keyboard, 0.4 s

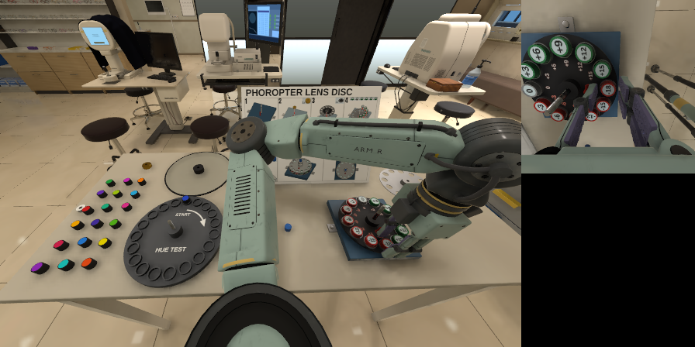R 290 378 177, 0 100 0, 1 0 -100, 35. Base. Camera 433, 0 69 72, 100 0 0

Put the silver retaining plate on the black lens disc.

> d3 r22 w2
